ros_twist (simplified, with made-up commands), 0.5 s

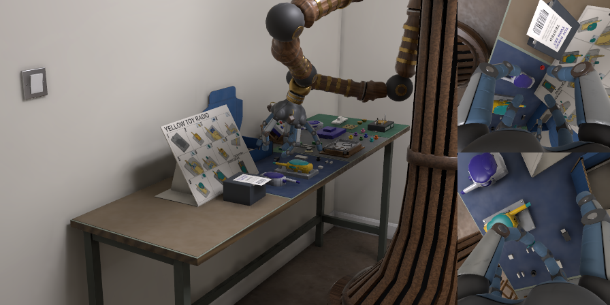R 496 80 86, -3 28 -96, 34 -90 -28, 6, tips 0 -12 164, 116 0 177, 0 13 164, -133 0 166. L 391 353 168, 33 12 -94, 22 96 20, 80, tips 0 50 179, 50 0 179, 0 -50 179, -50 0 179. Base. Camera -689 2228 783, 54 -79 -28, -83 -56 -1

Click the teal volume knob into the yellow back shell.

right_twist: {linear: {x: -0.020, y: 0.073, z: -0.025}, angular: {x: 0.34, y: 0.15, z: -0.45}}
right_gripper: {position: 0.000}
right_thumb: {thumb_x: 0.000, thumb_y: 0.000, thumb_z: 0.000}
right_index: {index_x: 0.000, index_y: 0.000, index_z: 0.000}
right_middle: {middle_x: 0.000, middle_y: 0.000, middle_z: 0.000}
right_ring: {ring_x: 0.000, ring_y: 0.000, ring_z: 0.000}
left_twist: {linear: {x: 0.000, y: 0.000, z: 0.000}, angular: {x: 0.00, y: 0.00, z: 0.00}}
left_gripper: {position: 0.079}
left_thumb: {thumb_x: 0.000, thumb_y: 0.000, thumb_z: 0.000}
left_index: {index_x: 0.000, index_y: 0.000, index_z: 0.000}
left_middle: {middle_x: 0.000, middle_y: 0.000, middle_z: 0.000}
left_ring: {ring_x: 0.000, ring_y: 0.000, ring_z: 0.000}
cmd_vel: {linear: {x: 0.000, y: 0.000}, angular: {z: 0.000}}
